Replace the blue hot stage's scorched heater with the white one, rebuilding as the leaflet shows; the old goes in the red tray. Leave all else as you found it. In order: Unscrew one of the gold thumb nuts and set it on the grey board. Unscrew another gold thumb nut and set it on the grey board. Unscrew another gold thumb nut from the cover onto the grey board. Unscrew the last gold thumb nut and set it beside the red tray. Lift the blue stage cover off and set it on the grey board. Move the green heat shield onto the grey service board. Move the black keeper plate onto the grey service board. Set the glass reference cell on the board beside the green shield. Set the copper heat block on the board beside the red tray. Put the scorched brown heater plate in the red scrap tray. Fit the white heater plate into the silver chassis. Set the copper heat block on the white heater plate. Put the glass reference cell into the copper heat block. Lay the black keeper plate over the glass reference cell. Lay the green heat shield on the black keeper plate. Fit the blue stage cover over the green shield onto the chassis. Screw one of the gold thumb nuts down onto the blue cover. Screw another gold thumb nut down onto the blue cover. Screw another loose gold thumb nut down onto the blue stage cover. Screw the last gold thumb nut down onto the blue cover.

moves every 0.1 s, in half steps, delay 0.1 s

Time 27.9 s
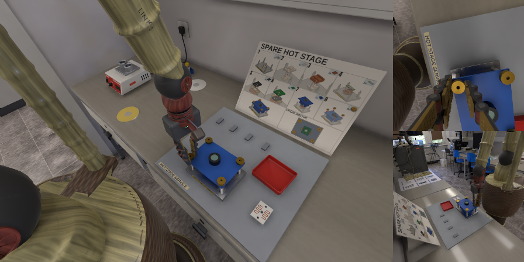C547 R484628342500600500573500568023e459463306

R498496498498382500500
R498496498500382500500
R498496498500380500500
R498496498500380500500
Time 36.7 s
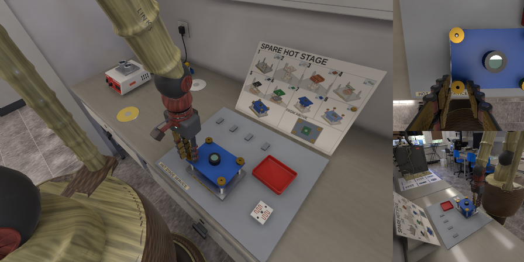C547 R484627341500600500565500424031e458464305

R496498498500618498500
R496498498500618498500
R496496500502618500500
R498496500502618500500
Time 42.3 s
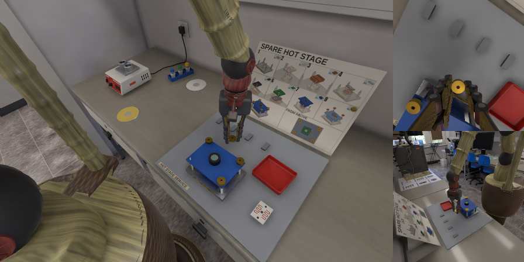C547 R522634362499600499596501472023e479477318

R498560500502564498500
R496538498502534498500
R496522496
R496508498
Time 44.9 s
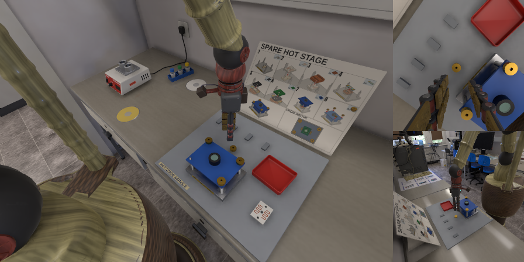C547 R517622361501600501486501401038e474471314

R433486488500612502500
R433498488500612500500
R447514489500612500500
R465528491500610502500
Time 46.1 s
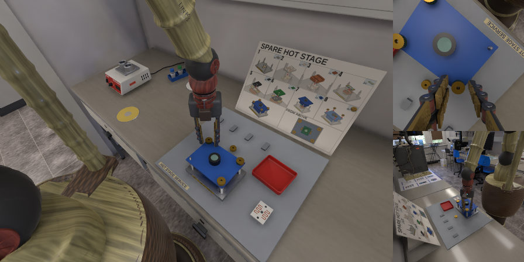C547 R500628358500600500400500506038e466470314

hold
hold
hold
hold
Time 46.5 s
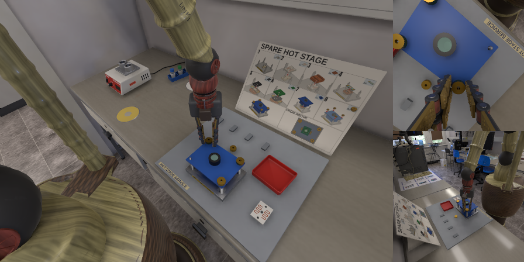C547 R500628358500600500400500506024e466470314

hold
hold
R500496498502498498500
R500496498502462500500
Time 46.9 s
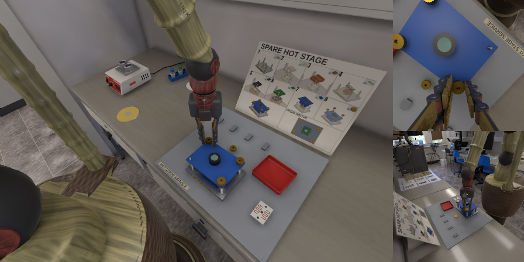C547 R500628358500600500400500506022e466470314

R498496498500418500500
R498496498500394498500
R498496498500388498500
R498496498500388500500
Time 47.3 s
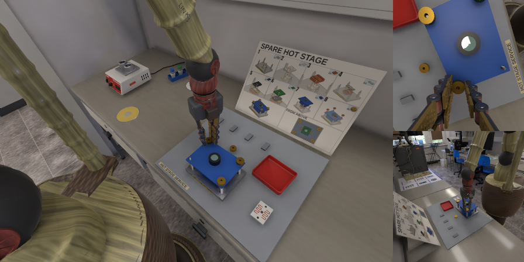C547 R500628358500600500415500448022e466470314

R498496498500388500500
R498496498500390500500
R498496498500390500500
R496496498500388500500
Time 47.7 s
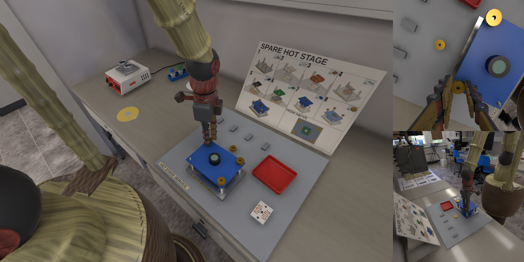C547 R500628358500600500482500402022e466470314

R496496498500388500500
R496496498500390500500
R496496498500390500500
R496496498500388500500
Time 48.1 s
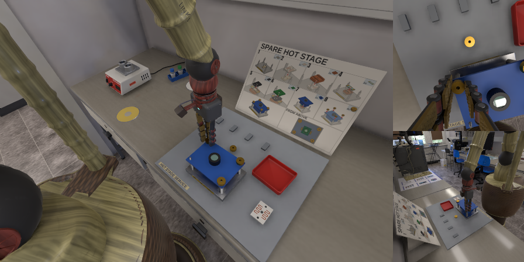C547 R501628358500600500561500420022e466470314

R496496498500388500500
R496496498500388500500
R496496498498388500500
R496496498498390500500
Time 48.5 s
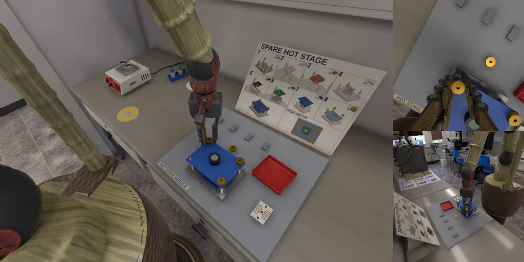C547 R501628358500600500600500492022e466470314

R496496496500390500500
R498496496500388500500
R498496496500388500500
R498496498500388500500
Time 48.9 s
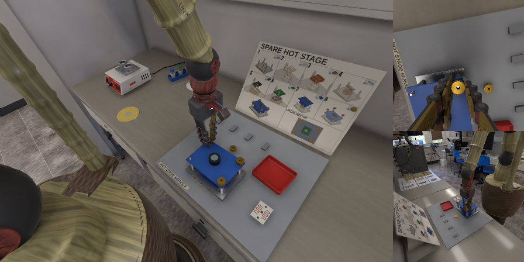C547 R500628358500600500573500569022e466470314

R498496498498390498500
R498496498500390498500
R498496498500388500500
R498496498500388500500
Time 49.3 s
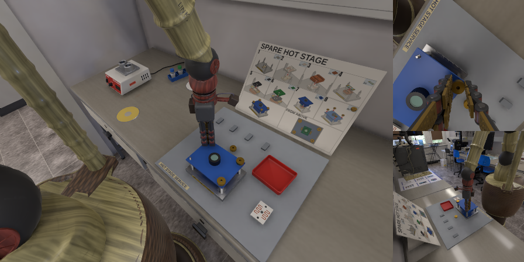C547 R500628358500600500498500600022e466470314

R498496498500392500500
R498496498500426500500
R498496498500470498500
hold
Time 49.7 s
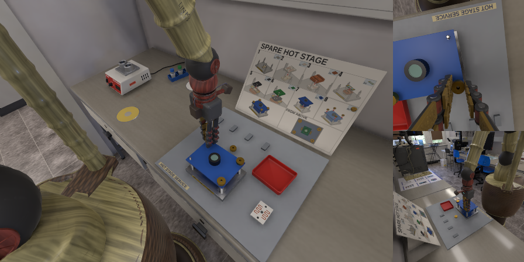C547 R500628358500600500438500579022e466470314

hold
R498496498500502500510
R498496498500508500509
R498496498500524500500
R498496498500544500500
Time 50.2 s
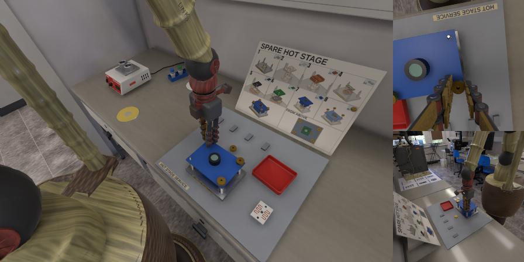C547 R500628358500600500440500580022e466470314

R498496498500576500500
R498496500500604500500
R498498500500616498500
R498498500500620498500
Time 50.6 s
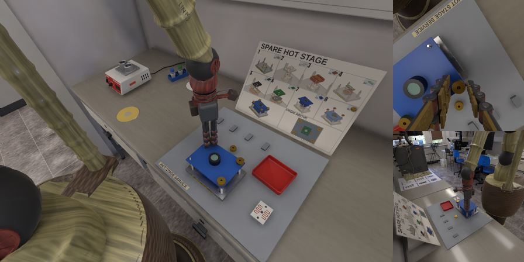C547 R500628358500600500489500599031e466470314

R498496498500620500500
R500496498500618500500
R500496498500618500500
R498498498500618500500
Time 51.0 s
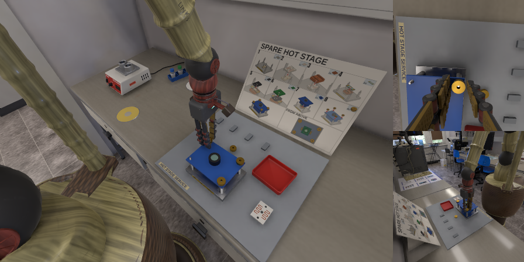C547 R501628358500600500571500571031e466470314

R496496498500620500500
R496496498500620500500
R498496498500618500500
R498498498500618500500
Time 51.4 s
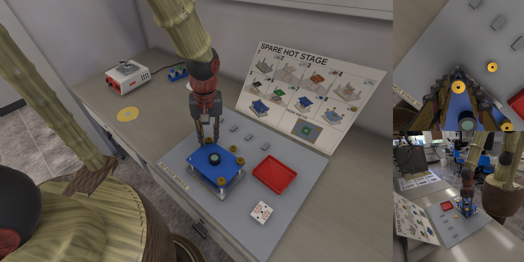C547 R500628358500600500599500489031e466470314

R498498498500618500500
R496496498500618500500
R496496498500620498500
R496496500500620498500
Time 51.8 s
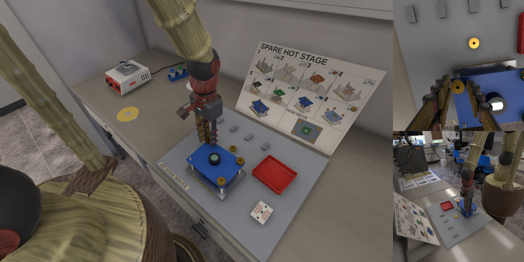C547 R500628358500600500554500416031e466470314

R498496500500618500500
R498496500500618500500
R498498498500618500500
R496498498500618500500
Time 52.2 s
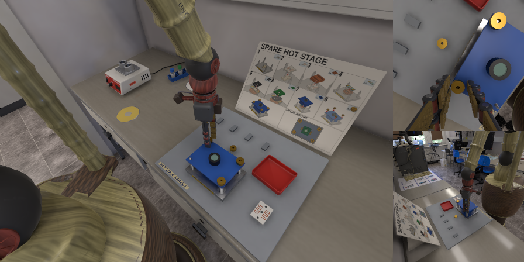C547 R500628358500600500468500405031e466470314

R496496500500620498500
R498496500500612498500
R498496500502568500500
R498496498502524500500
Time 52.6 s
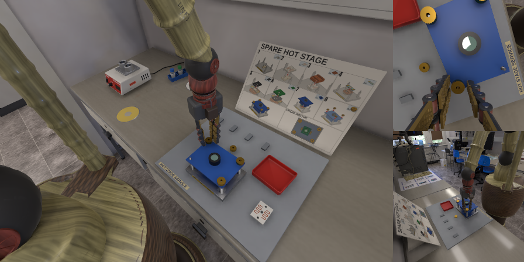C547 R500628358500600500407500464031e466470314

hold
hold
R498496500500498500489
R498496500500494500500
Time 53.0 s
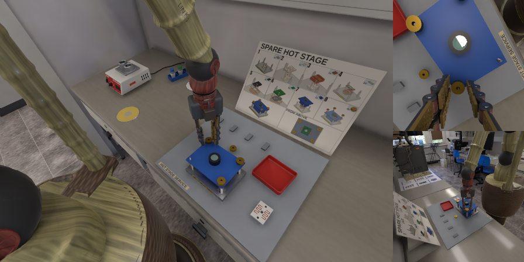C547 R500628358500600500403500474031e466470313

R498498500500490500500
R496498500500486498500
R496496498500478498500
R498496498500464500500
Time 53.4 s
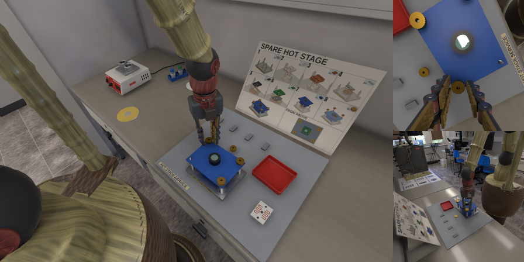C547 R500628358500600500406500467027e466470314

R498496496500432500500
R498496496500400500500
R498496496498384500500
R498496496498380500500
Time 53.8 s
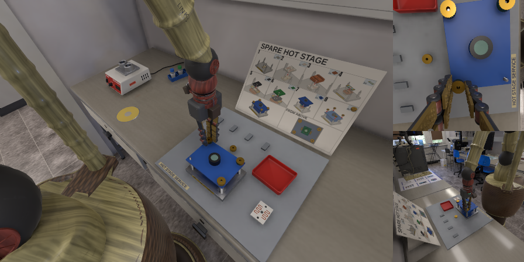C547 R500628358500600501432501427023e466470313

R498496498500380500500
R498496498500382500500
R498496498500382500500
R498496498500380500500
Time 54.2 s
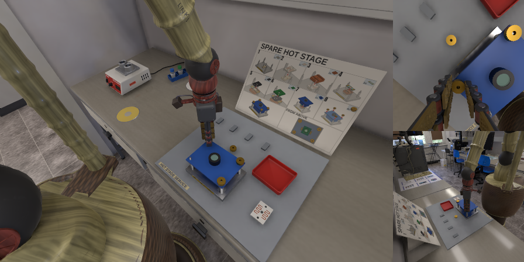C547 R500628358500600500514500401023e466470313

R498496498498380500500
R498496498498382500500
R498496498500382500500
R498496498500382500500
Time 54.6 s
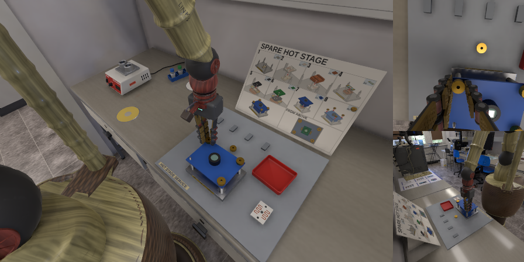C547 R500628358500600500586500449023e466470314

R498496500500382500500
R498496500500380500500
R498496500500380500500
R496496500500382500500
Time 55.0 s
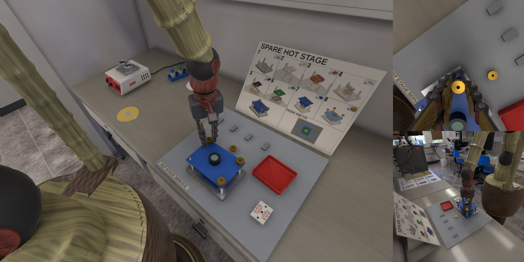C547 R500628358500600500594500535023e466470314

R496496500500382500500
R496496500500382500500
R496496498500382500500
R496496498500380500500
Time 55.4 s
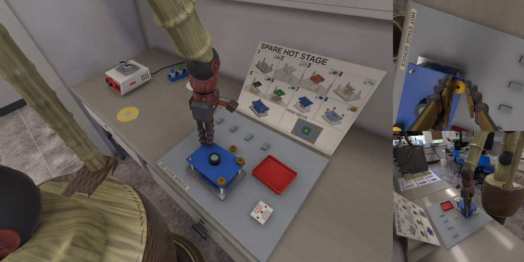C547 R500628358500600500532500595023e466470314

R496496498500380500500
R496496498500390500500
R496496498500432500500
R496496498500474500500
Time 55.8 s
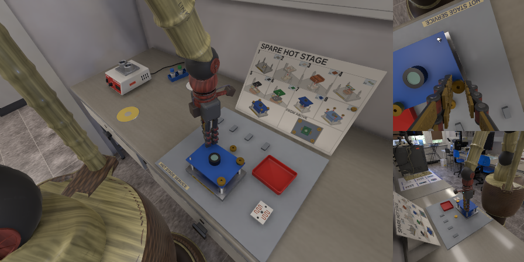C547 R500628358500600500448500585023e466470314

hold
hold
R496496498500504500508
R496496498500510500500
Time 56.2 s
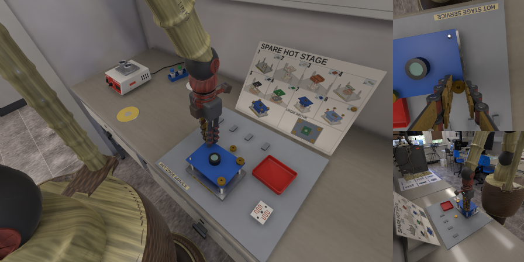C547 R500628358500600500438500578023e466470314

R496496498500526500500
R498496498500546500500
R498496498500578500500
R500496500500604500500
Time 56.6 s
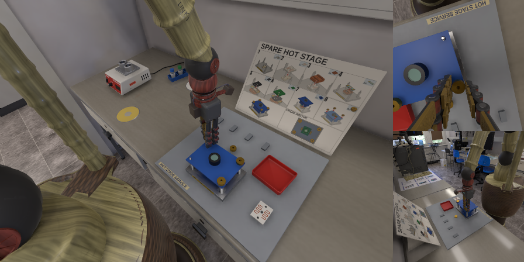C547 R500628358500600500454500589028e466470314

R500498500500616500500
R498498500500618500500
R498496498500618500500
R498496498500618498500
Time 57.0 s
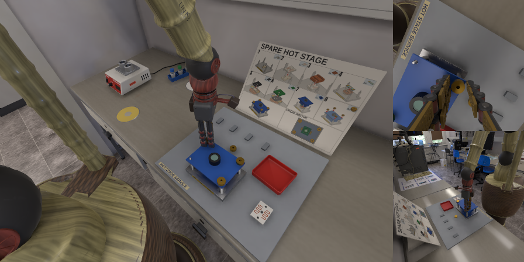C547 R500628358500600500534500594031e466470314

R498496498500620498500
R496498498500620500500
R498496498500618500500
R498496498500618500500
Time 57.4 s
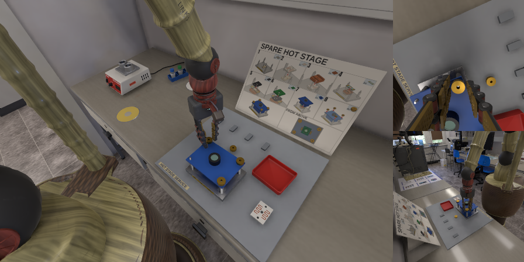C547 R500628358500600500595500532031e466470314

R498496498500618500500
R498498498500618500500
R498498498500618500500
R496496498500618498500
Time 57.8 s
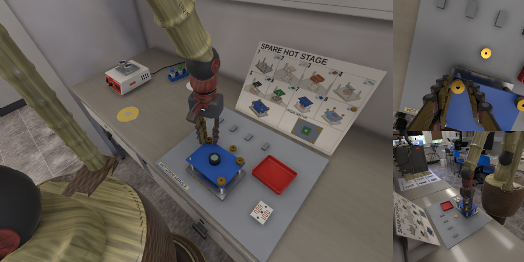C547 R501628358500600500585500447031e466470313

R496496498500620498500
R496496498500620500500
R498498498502618500500
R498498500500618500500
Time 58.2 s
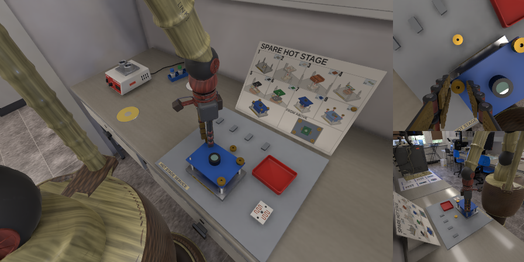C547 R500628358500600500512500401031e466470313

R496496500500618500500
R496496500500618500500
R496496498500618500500
R498496498500610498500
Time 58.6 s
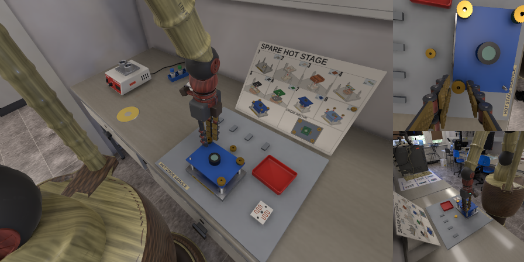C547 R500628358500600500430500428031e466470313

R498496500500570498500
R496498500
hold
R498498498500500500500
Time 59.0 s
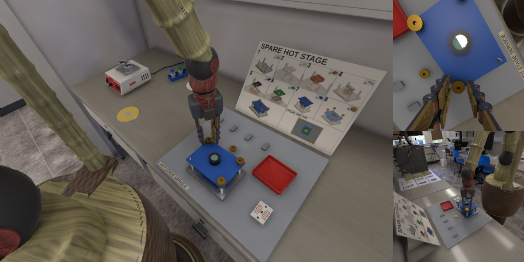C547 R500628358500600500404500474031e465470313

R498496498500500500489
R498496498500498500500
R498496498500494500500
R498496500500490500500
R498496500500488500500
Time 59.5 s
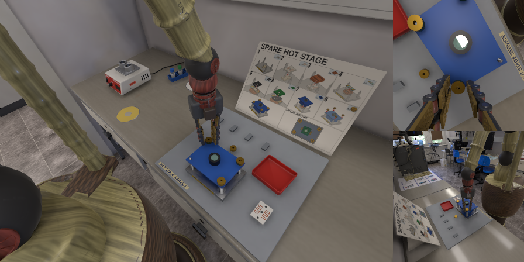C547 R500628358500600500404500472029e466470313

R498498498500478500500
R498498498502464500500
R498498498502432500500
R498496498500400500500
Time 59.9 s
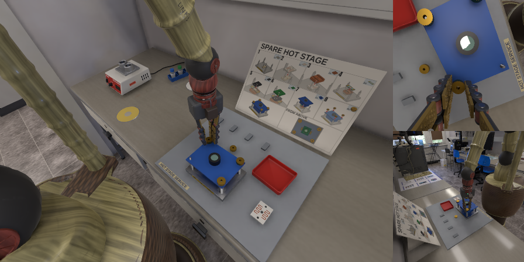C547 R500628358500600500410500456023e466470313

R498496498500384500500
R498496498500380500500
R498496498500380500500
R498496498500382500500
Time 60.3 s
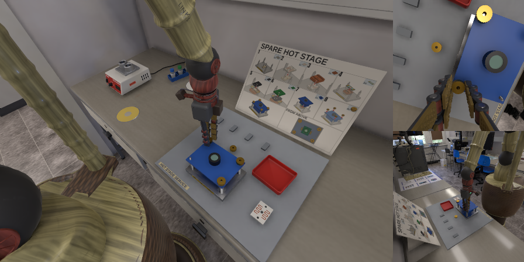C547 R500628358500600500471500404023e466470313

R498496498500382500500
R498496498500382500500
R498496498500382500500
R498496498500380500500
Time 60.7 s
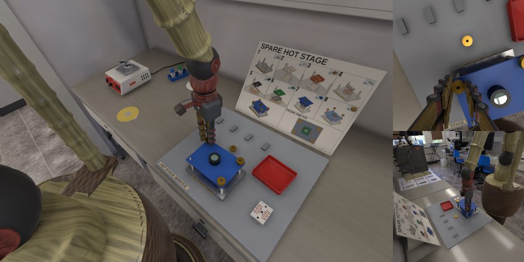C547 R501628358500600500556500417023e466470313

R498496498500380500500
R498496498500382500500
R498496498500382500500
R498496498500382500500
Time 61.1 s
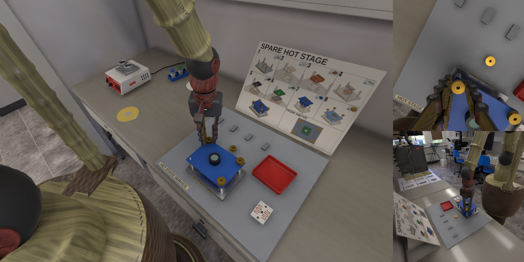C547 R500628358500600500600500491023e466470313

R498496498500382500500
R498496498500380500500
R498496498500380500500
R498496498500382498500
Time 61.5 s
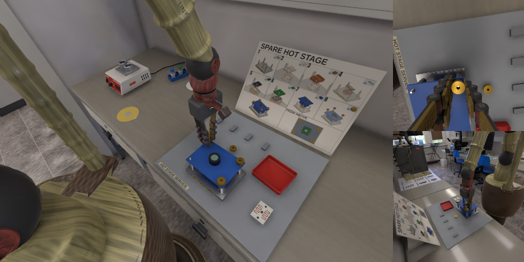C547 R500628358500600500569500572023e466470313

R498496498500382498500
R498496498500380500500
R498496498500380500500
R498496498500390498500
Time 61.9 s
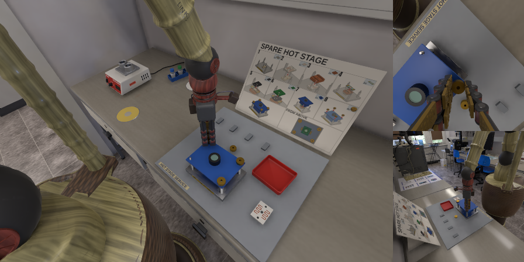C547 R500628358500600500487500599023e466470313

R498496498500432498500
R498498498500476500500
R498498500500496500500
hold
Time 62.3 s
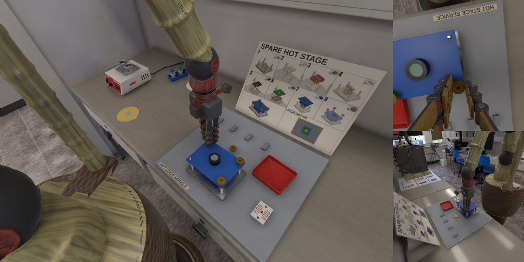C547 R500628358500600500439500579023e466470313

R498498500500500500508
R498498500500502500500
R498498500500508498500
R498498500500524498500
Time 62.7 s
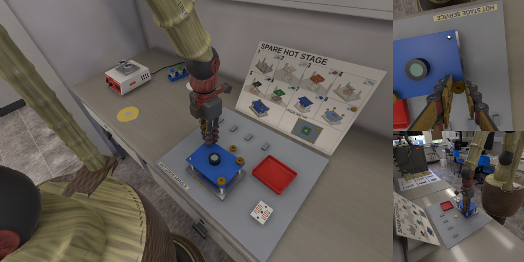C547 R500628358500600500439500579023e466470313

R498496500500544500500
R498496498500574500500
R500496498500602500500
R498498498500614500500
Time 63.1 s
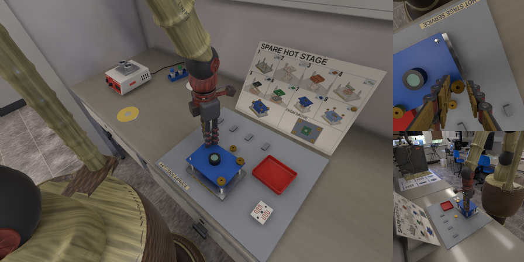C547 R500628358500600500469500595031e465470313

R498498498500614500500
R498496498500614498500
R498496498500616498500
R498496498500616500500
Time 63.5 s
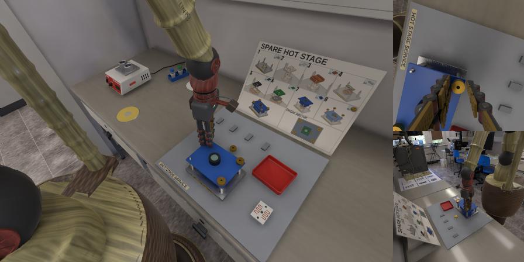C547 R501628358500600500551500586031e466470313

R498496498500616500500
R498496498500616500500
R496498498500616500500
R496498498500616500500
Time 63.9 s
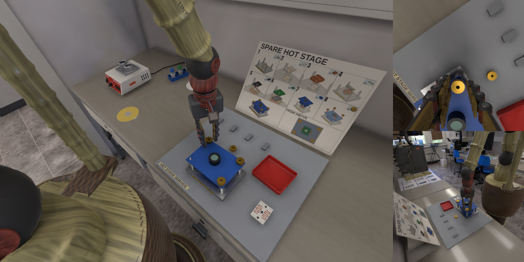C547 R501627358500600500599500516031e466470313

R498496498500614500500
R498496498500614500500
R498496498500616498500
R496498498500616498500
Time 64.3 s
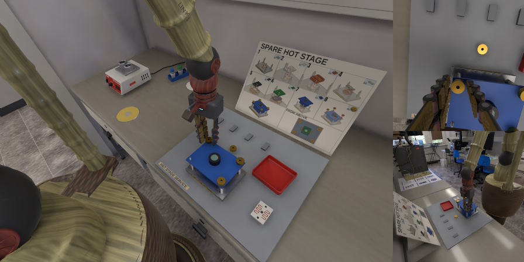C547 R501628358500600500576500435031e466470313

R496498500500616500500
R496498500500616500500
R498496500500616500500
R498496498502614500500
